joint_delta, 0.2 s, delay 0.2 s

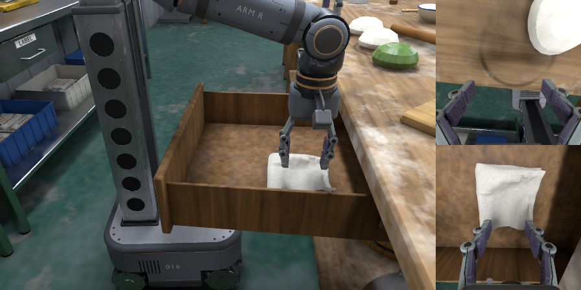R joints -17 32 87 32 -70 -84, 324 -401 718, 0 0 -100, 99 -13 0, 59. L joints 22 0 78 0 -99 0, 532 216 854, 0 0 -100, 0 -100 0, 106. Torso joints 805. Camera 164 -908 1079, 0 84 -54, 100 -1 -3

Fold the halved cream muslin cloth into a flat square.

R539383484384478529528 L500500499500500500500
